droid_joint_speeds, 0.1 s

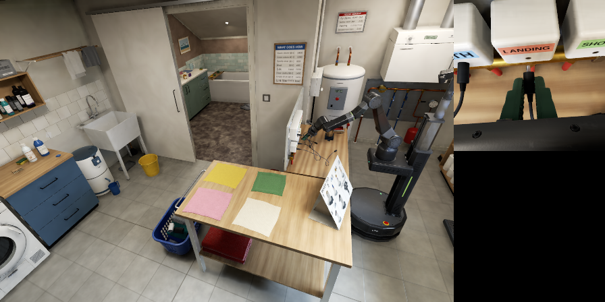R joints -23 41 75 -25 32 40, 730 165 177, 59 1 -81, 1 -100 0, 13. Torso joints 456. Base. Camera 601 1948 1252, 37 -74 -56, -92 -39 -9

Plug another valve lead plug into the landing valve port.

[0.03, 0.10, -0.18, 0.05, 0.04, -0.09, 1.00, 0.000, 0.000, 0.000, 0.00]
